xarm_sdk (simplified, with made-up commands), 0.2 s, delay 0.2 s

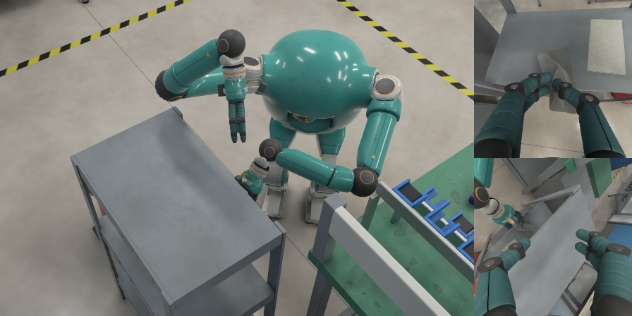R 527 -192 1042, 52 18 -84, 83 12 54, 71, tips 0 -45 146, 12 44 147, -12 44 147. L 538 -204 671, 56 -39 -73, -67 -73 -13, 0, tips 0 6 147, 12 -9 148, -12 -12 146. Camera 1505 -39 2152, -62 -10 -78, -17 99 1
right.set_servo_cartesian([526.6, -192.0, 1042.0, 147.0, -5.1, 101.2])
right.set_gripper_position(481)
right.move_thumb(0.0, -44.8, 145.7)
right.move_index(11.5, 43.6, 146.6)
right.move_middle(-11.5, 43.6, 146.6)
left.set_servo_cartesian([538.2, -204.1, 671.0, -170.2, -42.6, -49.3])
left.set_gripper_position(0)
left.move_thumb(0.0, 6.5, 146.9)
left.move_index(11.5, -9.3, 148.1)
left.move_middle(-11.5, -11.5, 146.3)

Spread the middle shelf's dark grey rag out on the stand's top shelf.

right.set_servo_cartesian([526.4, -191.8, 1042.4, 147.0, -5.0, 101.2])
right.set_gripper_position(485)
right.move_thumb(0.0, -45.0, 145.9)
right.move_index(11.5, 44.3, 146.6)
right.move_middle(-11.5, 44.3, 146.6)
left.set_servo_cartesian([512.4, -195.4, 683.0, -172.2, -41.3, -45.1])
left.move_thumb(0.0, -13.9, 136.3)
left.move_index(11.5, 8.2, 140.5)
left.move_middle(-11.5, 0.0, 142.0)
